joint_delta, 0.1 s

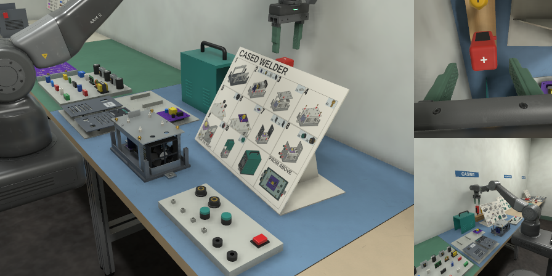R joints 4 66 19 0 94 -92, 794 -116 1062, 0 0 -100, -100 3 0, 68. Torso joints 511. Base. Camera -54 -946 1339, 51 74 -44, 82 -57 0

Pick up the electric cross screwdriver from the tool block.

R500499501500499500500
